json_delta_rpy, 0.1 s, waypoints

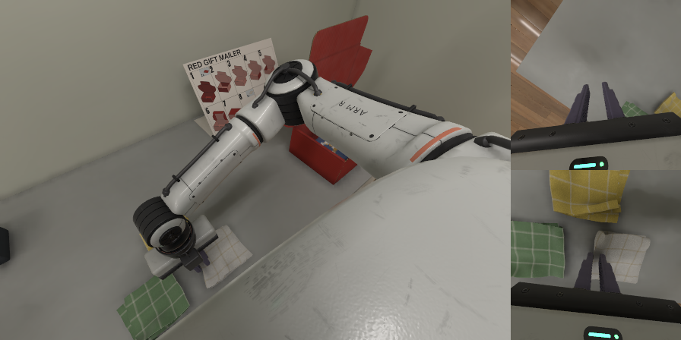R 337 -23 25, 0 -5 -100, 6 -100 5, 14. L 347 341 143, 9 0 -100, 80 -60 7, 28. Base. Head -36 50. Camera 132 -45 580, 52 -38 -77, -59 -81 0

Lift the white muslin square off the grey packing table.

{"right": {"position": {"x": 0.3, "y": 0.9, "z": 3.1}, "rotation": {"roll": -0.4, "pitch": 0.0, "yaw": 0.0}, "grip": 0.30}, "left": {"position": {"x": 0.7, "y": -0.3, "z": -0.3}}, "base": {"forward": -0.1, "left": 0.0, "turn_left": 0.0}, "head": {"pan": 0.2, "tilt": 0.1}}
